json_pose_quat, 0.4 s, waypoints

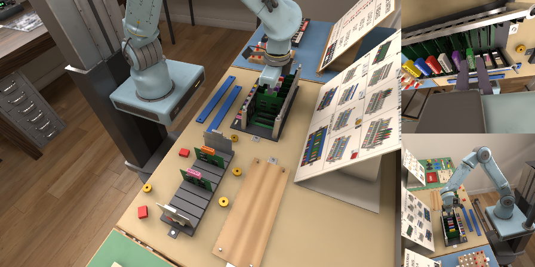R 525 17 117, 1 0 -100, -1 -100 0, 14. Base. Camera 629 -546 567, -37 53 -76, 88 46 -11
{"arm": {"position": [0.525, 0.017, 0.117], "rotation": [0.002, -1.000, 0.005, -0.003], "gripper": 0.014}, "base": [0.000, 0.000, 0.000]}

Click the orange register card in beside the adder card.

{"arm": {"position": [0.508, -0.036, 0.137], "rotation": [0.002, -1.000, 0.005, -0.002]}}
